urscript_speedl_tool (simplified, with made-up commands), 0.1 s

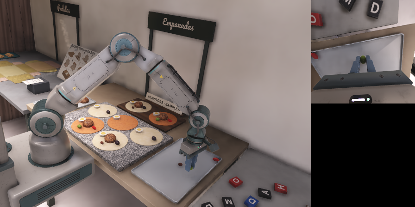R 191 611 754, 0 100 0, -73 0 -68, 18. Base. Camera 1489, 4 42 91, 100 -9 0

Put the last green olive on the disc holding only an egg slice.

speedl(in_tool([-0.077, 0.003, -0.025, 0.00, 0.00, 0.00]), a=5)
rq_move(217)
set_base([0.000, 0.000, 0.00])
